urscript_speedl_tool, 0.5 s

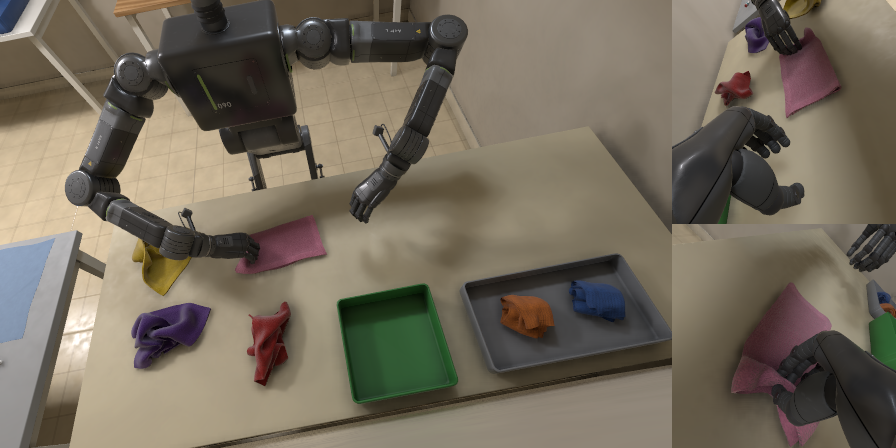R -364 893 421, 7 100 2, 95 -7 31, 4, tips 18 43 120, 21 61 125, 5 62 124, -13 59 121, -27 61 110. L 11 792 502, 0 100 0, 87 0 49, 46, tips 15 -16 124, 21 -77 125, 4 -78 125, -12 -78 122, -28 -80 110. Base. Camera 910, -9 87 49, 99 10 0

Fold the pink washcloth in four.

speedl(in_tool([-0.001, 0.004, -0.002, 0.00, 0.00, 0.00]), a=5) # right
rq_move(255) # right
set_thumb([0.001, 0.007, -0.002]) # right
set_index([-0.001, -0.005, 0.000]) # right
set_middle([-0.001, -0.004, -0.001]) # right
set_ring([0.000, -0.004, 0.000]) # right
set_little([0.000, -0.004, 0.000]) # right
speedl(in_tool([0.000, 0.000, 0.000, 0.00, 0.00, 0.00]), a=5) # left
rq_move(132) # left
set_thumb([0.000, 0.000, 0.000]) # left
set_index([0.000, 0.000, 0.000]) # left
set_middle([0.000, 0.000, 0.000]) # left
set_ring([0.000, 0.000, 0.000]) # left
set_little([0.000, 0.000, 0.000]) # left
set_base([0.000, 0.000, 0.000])
